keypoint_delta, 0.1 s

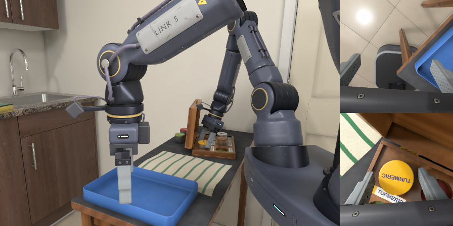R 159 362 1031, -36 93 -12, -30 0 95, 68. L -82 229 431, 0 100 0, -12 0 99, 110. Base. Camera 411, 0 21 98, 100 -1 0

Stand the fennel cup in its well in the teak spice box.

R506474498488500507507500511 L500500500500500500500500500 B500500500
